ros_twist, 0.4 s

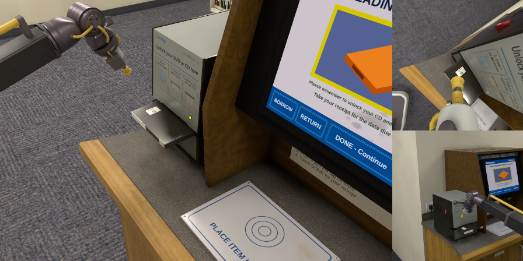R 725 -501 240, 41 -29 -87, 36 -82 44, 40. Camera -151 -844 711, 80 14 -59, 18 -98 0

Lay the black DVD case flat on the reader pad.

twist: {linear: {x: -0.075, y: -0.126, z: -0.110}, angular: {x: 0.22, y: 0.57, z: 0.35}}
gripper: {position: 0.040}
